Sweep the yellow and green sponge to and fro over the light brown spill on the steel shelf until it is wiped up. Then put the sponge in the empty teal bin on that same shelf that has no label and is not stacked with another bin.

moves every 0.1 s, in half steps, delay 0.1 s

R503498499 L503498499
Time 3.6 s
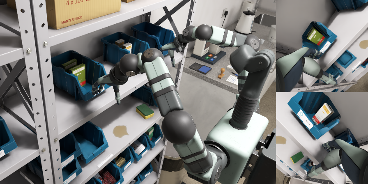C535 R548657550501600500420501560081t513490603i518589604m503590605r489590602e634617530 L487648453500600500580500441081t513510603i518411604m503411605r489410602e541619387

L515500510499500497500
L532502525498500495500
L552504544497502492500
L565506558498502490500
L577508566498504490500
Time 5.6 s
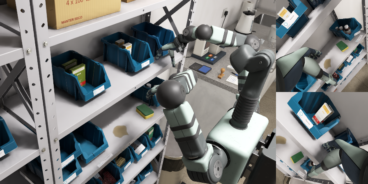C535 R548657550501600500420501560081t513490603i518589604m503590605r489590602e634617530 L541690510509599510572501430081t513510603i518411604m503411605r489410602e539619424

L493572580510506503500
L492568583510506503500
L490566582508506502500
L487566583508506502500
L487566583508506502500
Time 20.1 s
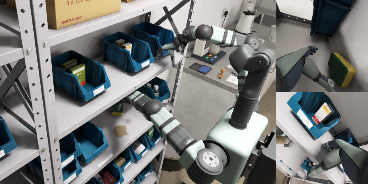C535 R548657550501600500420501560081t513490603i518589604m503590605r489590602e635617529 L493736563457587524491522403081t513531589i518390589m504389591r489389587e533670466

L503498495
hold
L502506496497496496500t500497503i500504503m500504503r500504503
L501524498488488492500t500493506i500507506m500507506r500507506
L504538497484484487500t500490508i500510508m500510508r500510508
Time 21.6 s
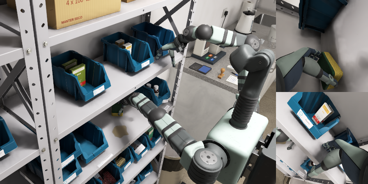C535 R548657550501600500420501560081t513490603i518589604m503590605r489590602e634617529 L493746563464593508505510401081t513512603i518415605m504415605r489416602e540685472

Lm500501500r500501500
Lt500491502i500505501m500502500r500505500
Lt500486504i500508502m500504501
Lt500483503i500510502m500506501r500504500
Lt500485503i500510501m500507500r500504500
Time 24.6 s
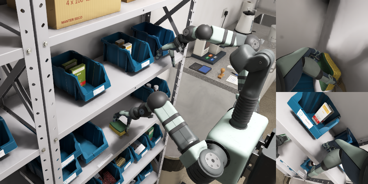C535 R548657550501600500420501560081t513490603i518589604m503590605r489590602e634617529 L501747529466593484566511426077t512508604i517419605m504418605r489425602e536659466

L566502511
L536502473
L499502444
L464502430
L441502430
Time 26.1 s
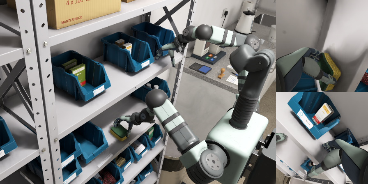C535 R548657550501600500420501560081t513490603i518589604m503590605r489590602e634617529 L504747521466593484566511426077t512508604i517418604m504418605r489425602e536655464

L560502555
L540502540
L502502510
L467502481
L441500457
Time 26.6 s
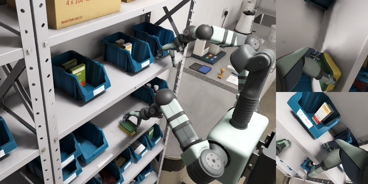C535 R549657550501600500420501560081t513490603i518589604m503590605r489590602e634617529 L510747528466593484566511426078t513508604i517418604m504418605r489425602e541657469

L431500442
L427500436
L431502436
L441500443
L454500454
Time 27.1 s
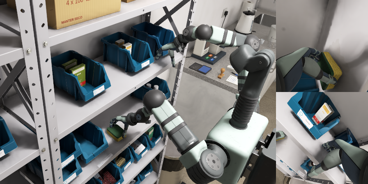C535 R548657550501600500420501560081t513490603i518589604m503590605r489590602e634617529 L494747515466593484566511426078t513508604i517418604m504418605r490425602e532653460

L473500473
hold
hold
hold
L500492496505500491500t500497501i501502501m500501500r500499500
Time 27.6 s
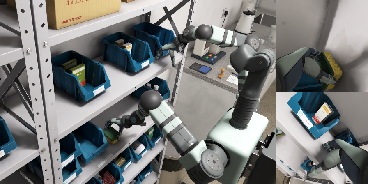C535 R548657550501600500420501560081t513490603i518589604m503590605r489590602e634617529 L490747511466593484566511426078t513508604i517418604m504418605r490425602e528652455

L498486495510500480500t500505499i501493498m500493498r500489499
L497480492515500474500t499516492i500480491m500482493r500476494
L497478492520500470500t498520488i500474486m500474488r500469488
L499476493521500468500t498517487i500479487m500480489r500476488
L498480495520500470500t501510491i500489492m500488492
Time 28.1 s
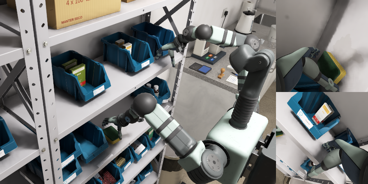C535 R548657550501600500420501560081t513490603i518589604m503590605r489590602e634617529 L490743510489599497568505427081t511526594i518394593m504394595r489395592e520648442

L499490497512500481500r500494495
L501496498504500493500r500497498
hold
hold
hold
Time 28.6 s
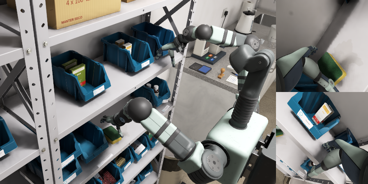C535 R548657550501600500420501560081t513490603i518589604m503590605r489590602e634617529 L490741510498600502569503427081t513531589i518390589m503390591r489389588e517648438

hold
L502514496t500497503i500504503m500503503r500504503
L504528496503500499500t500493506i500507506m500507506r500507506
L505530498t500490508i500510508m500510508r500510508
L504518497t500490507i500511508m500511508r500511508
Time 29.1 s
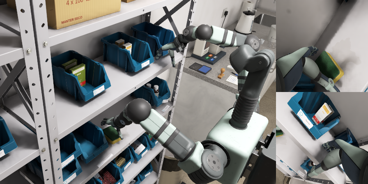C535 R548657550501600500420501560081t513490603i518589604m503590605r489590602e634617529 L490745509498600503569503428081t513527593i518394593m503394595r489394592e517650438

L504508497i500511508m500511507r500511507
Lt500495503i500511507m500511506r500511506
Lt500496502i500512505m500512504r500511504
Lt500495503i500513504m500512502r500512503
L501500498t500493504i500512502m500511501r500510501
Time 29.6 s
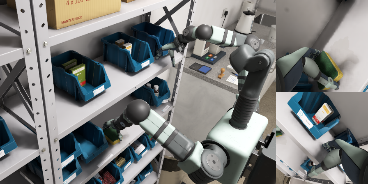C535 R548657550501600500420501560081t513490603i518589604m503590605r489590602e634617529 L491747510498600503569504428081t513517600i518413605m504413605r489412602e516651439

Lt500492504m500506501
Lt499491503i500505500m500505500r500505500
Lt499488503
Lt500488502m499500500r500503500
Lt500492503i500506501m500502500r500506500
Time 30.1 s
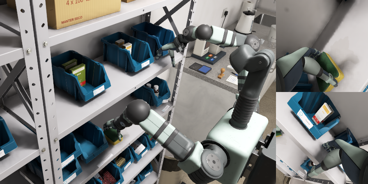C535 R548657550501600500420501560081t513490603i518589604m503590605r489590602e634617529 L491747510498600503569504427079t513510603i517419605m503419605r489419602e516651439

L502492496t500490503i500508501m500504500r500508500
L504484496t500487503i500510501m500505500
L508474493m500504500
L511468492t499488502i500508500m500504500r500505500
L508474493t499489502m500504500
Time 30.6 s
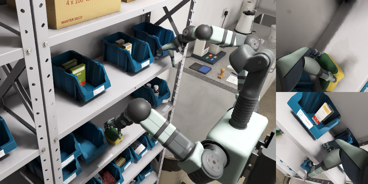C535 R548657550501600500420501560081t513490603i518589604m503590605r489590602e634617529 L491743509498600503569503428068t514504605i517425606m503422605r489424602e517649438

Li500506500r500504500
Lt500491501i500506500m500503500r500504500
hold
hold
Lt499493500i500505500m500502500r500504500
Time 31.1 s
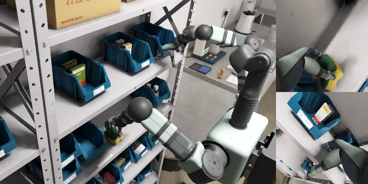C535 R548657550501600500420501560081t513490603i518589604m503590605r489590602e634617529 L492741508498600503569503428060t514499606i517428605m503426605r489427602e517647436

L503498499t499496500i500503500m500501500
Lt499498500i500502500
L502498501t499499500
Lt499499500i500501500r500503500
Lt499499500m500499500
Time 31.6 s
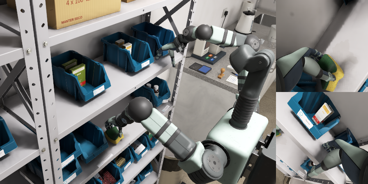C535 R548657550501600500420501560081t513490603i518589604m503590605r489590602e634617529 L492741509498600503569504428064t513503605i517428605m503426605r489429602e517647437

Li500501500
Lt500498500
L503494495i500501500
L509478487503498504500
L516460477505498507500
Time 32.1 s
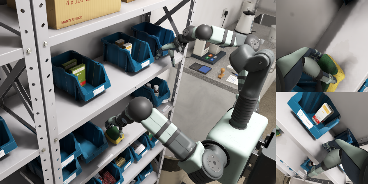C535 R548657550501600500420501560081t513490603i518589604m503590605r489590602e634617529 L492740508498600503569504428069t513507604i517426605m503425605r489429602e517647436

L522440466510498512500
L524426456512496513500t499496501e514452446
L522418448512494515500e516450437
L515418445512494515500
L500426446513496513500
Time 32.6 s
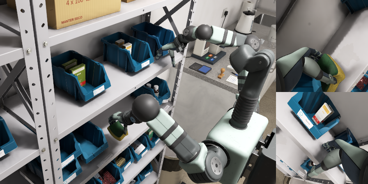C535 R548657550501600500420501560081t513490603i518589604m503590605r489590602e634617529 L497723498486598513570519431070t513508604i517426605m503425605r489429602e521635425

L484440447512496513500
L462456447511496510500t499494501
L440468450511496510500
L420482450512496508500
L409494454510494507500
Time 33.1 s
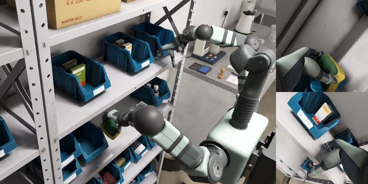C535 R548657550501600500420501560081t513490603i518589604m503590605r489590602e634617529 L487710485476594522570533437069t513508604i517426605m503425605r489429602e522631404

L410506466508494506500
L419518484507494504500
L431530503506496501500
L444544517502496496500
L456564525496498489500
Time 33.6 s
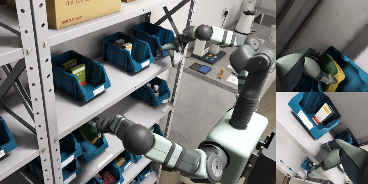C535 R548657550501600500420501560081t513490603i518589604m503590605r489590602e634617529 L464716481473592527573538443069t513507604i517426605m503425605r489429602e514643397

L466578528492498485500
L474580520488500485500e474542561
L481572515486500484500e480540553
L487560509487500487500
L491550504488500487500t500495501
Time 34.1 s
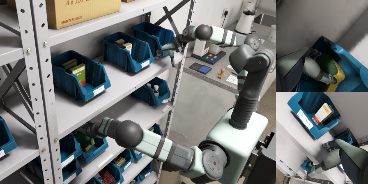C535 R548657550501600500420501560081t513490603i518589604m503590605r489590602e634617529 L457736486486598516577521440069t513507604i517426605m503425605r489429602e508652411

L494536504491500491500
L496524503494500495500
L500510500
hold
hold
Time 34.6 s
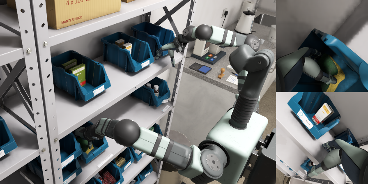C535 R548657550501600500420501560081t513490603i518589604m503590605r489590602e634617529 L456742486491599512578514439070t514508604i517426605m503425605r489429602e507655416

hold
Lt499496501i500501500r500502500
Lt499500500i500494499m500494500r500494500
Lt499506498i500484497m500484498r500484499
Lt499509496i500479495m500480496r501480498
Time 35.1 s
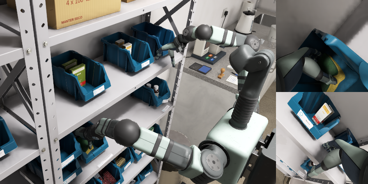C535 R548657550501600500420501560081t513490603i518589604m503590605r489590602e634617529 L456742486491599512578515439080t513511603i517419604m503419605r489422602e507655416

Lt499508496i500483495m500483496r501480495
Lt500506496m500491497r501484494
Lt500502499i500498499r500493497
hold
Lr500502501
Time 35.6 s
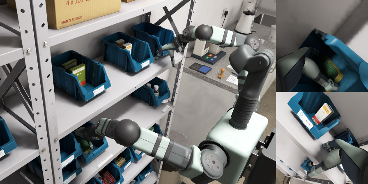C535 R548657550501600500420501560081t513490603i518589604m503590605r489590602e634617529 L456742486491599512578515439081t513519599i517403600m503402601r490401597e507655416

hold
hold
hold
hold
hold
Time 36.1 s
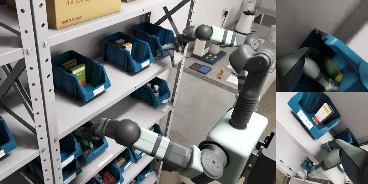C535 R548657550501600500420501560081t513490603i518589604m503590605r489590602e634617529 L456742486491599512578515439081t513519599i517403600m503402601r490402598e507655416

L503496499
L504482497505502503500
L505462494513504505500
L511442488517506506500
L515432483517506506500
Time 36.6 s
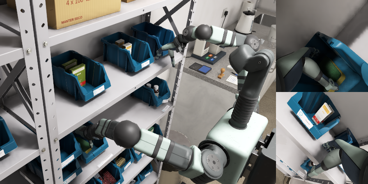C535 R548657550501600500420501560081t513490603i518589604m503590605r489590602e634617529 L456737486489598518576520438081t513519599i517403600m503402601r490402598e508654412

L525436477513504505500
L537448472510502503500
L552462459504502500500
L566474448499502497500e522484430
L580484440497500496500
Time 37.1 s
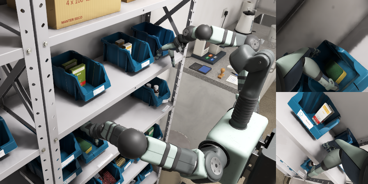C535 R548657550501600500420501560081t513490603i518589604m503590605r489590602e634617529 L467723477487596527574527438081t513519599i517403600m503402601r490402598e513646392

L584494435497500496500
L581500438497502496500
L574502443497502496500
L565502452
L554502460499502497500
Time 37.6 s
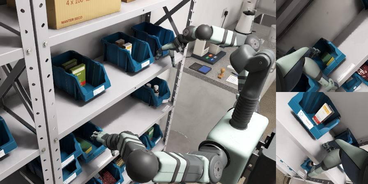C535 R548657550501600500420501560081t513490603i518589604m503590605r489590602e634616530 L486723462490596525574524437081t513519599i517403600m503402601r490402598e519647376

L543502468e517524457
L535502475e514522469
L521502486e507510486
Le501502498
L502498501
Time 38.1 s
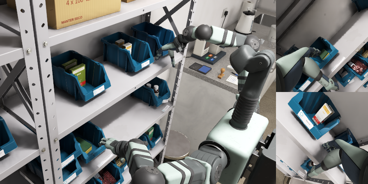C535 R548657550501600500420501560081t513490603i518589604m503590605r489590602e634617529 L494724456491596525574524436081t513519599i517403600m503402601r490402598e524652365

hold
hold
hold
hold
hold
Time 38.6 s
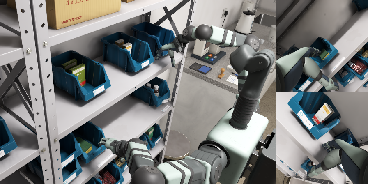C535 R548657550501600500420501560081t513490603i518589604m503590605r489590602e634617530 L494724456491596525574523436081t513519599i517403600m503402601r490402598e524652365

hold
hold
hold
hold
hold
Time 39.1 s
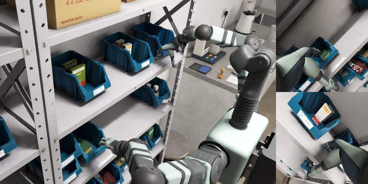C535 R548657550501600500420501560081t513490603i518589604m503590605r489590602e634617530 L494724456491596525574523436081t513519599i517403600m503402601r490402598e524652365

hold
hold
hold
hold
hold
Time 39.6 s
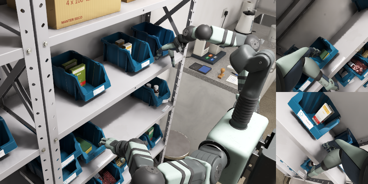C535 R548657550501600500420501560081t513490603i518589604m503590605r489590602e634617530 L494724456491596525574523436081t513519599i517403600m503402601r490402598e524652365

done
